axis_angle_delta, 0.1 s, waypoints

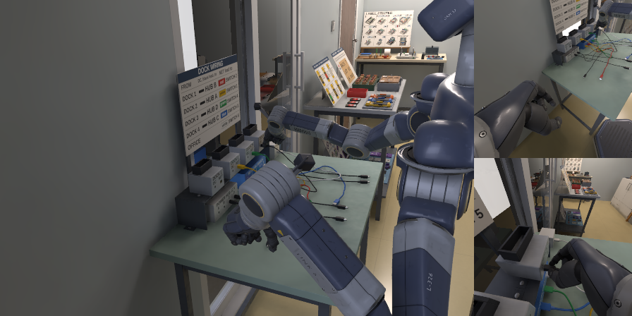R 693 -535 140, 55 -8 -83, -15 -99 0, 0, tips 12 41 122, 15 61 127, 6 45 62, -10 44 56, -22 42 51. L 364 301 273, -16 -34 -93, -91 42 0, 14, tips 15 -26 124, 16 -68 126, 6 -43 74, -10 -41 66, -21 -39 59. Base. Camera 120 891 714, 41 -83 -38, -90 -42 -6

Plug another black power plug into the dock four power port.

right position: -0.1 -0.1 0.0; rotation: -0.07 -0.17 0.98 1.2; thumb: 0.7 2.6 -1.3; index: 0.8 -4.0 -2.1; middle: 0.0 0.0 0.0; ring: 0.0 0.0 0.0; little: 0.1 -0.1 0.1
left position: -0.1 0.0 0.0; gripper: 1.4; thumb: 0.0 0.0 0.0; index: 0.0 0.0 0.0; middle: 0.0 0.0 0.0; ring: 0.0 0.0 -0.1; little: 0.0 0.0 0.0
base: 0.0 0.0 0.0
